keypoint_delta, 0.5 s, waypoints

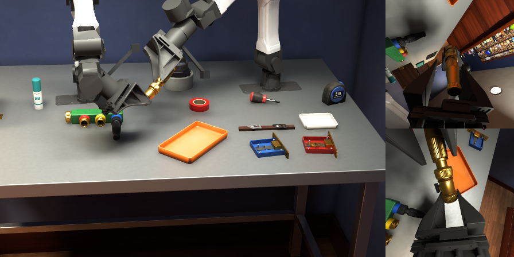R -116 744 1561, 67 73 10, 54 -39 -75, 31. L -76 708 1617, -56 45 -69, 33 -65 -69, 54. Camera 873, 1 47 88, 100 -2 0

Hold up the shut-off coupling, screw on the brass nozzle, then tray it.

R499500501506497492496504507 L498504500539568513465434485
